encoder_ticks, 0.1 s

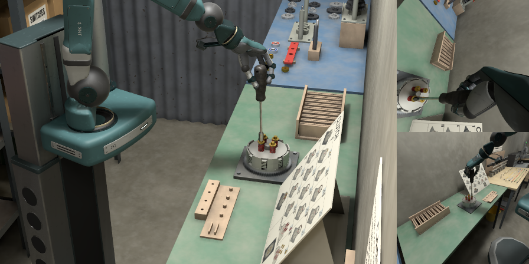R joints -40 -4 128 11 -41, 424 295 282, 45 -14 -88, 31 95 0, 25, tips 15 25 125, 24 66 125, 7 65 125. Torso joints 663. Base. Camera 1182 -1097 1041, -50 71 -50, 83 56 -2
1589,1998,3506,2172,1576,25,15,25,125,24,66,125,7,65,125,663,0,0,2048

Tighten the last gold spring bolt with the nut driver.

1582,1992,3537,2116,1500,10,15,28,124,23,63,125,7,65,125,663,0,0,2048
